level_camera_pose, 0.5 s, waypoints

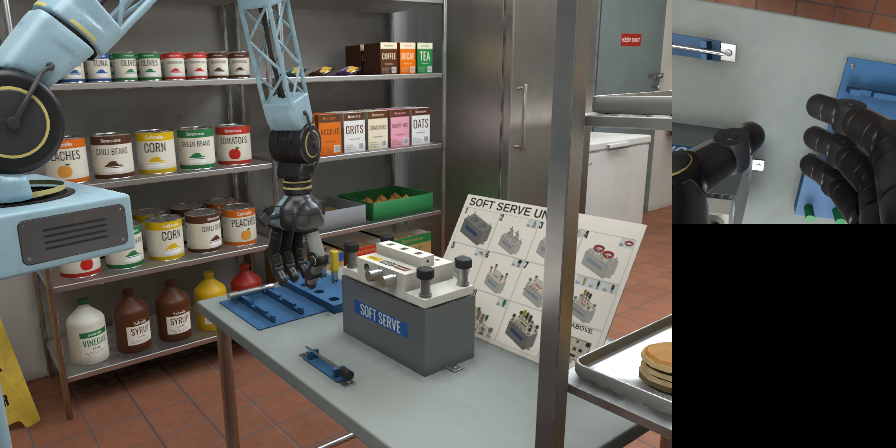R -85 394 1190, 0 100 0, -64 0 77, 34, tips 0 -29 176, 30 27 178, 0 28 178, -30 27 178. Base. Camera 527, -1 23 97, 100 3 0
R479599548500600500436500577034t500500500i500500500m500500500r500500500 B500500500

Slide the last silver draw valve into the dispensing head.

R452608584501600500437500577034r500499499
